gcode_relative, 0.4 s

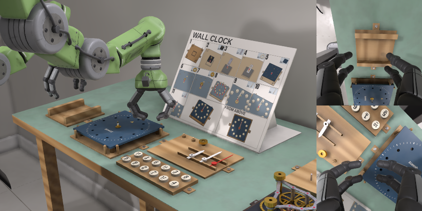R 498 -60 62, -16 -13 -98, -66 75 1, 31, tips 18 -24 131, 18 23 131, -18 23 131, -18 -23 130. L 426 305 94, 0 0 -100, 100 0 0, 80, tips 18 48 147, 18 -48 147, -18 -48 146, -18 48 146. Base. Camera -297 -1075 588, 59 73 -35, 76 -64 -6

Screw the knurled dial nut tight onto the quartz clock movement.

T1 G91 G1 X54.4 Y-79.6 Z-0.2 A3.3 B-4.5 C-9.3 S30.6
T2 G91 G1 X0.0 Y0.0 Z0.0 A0.0 B0.0 C0.0 S80.1
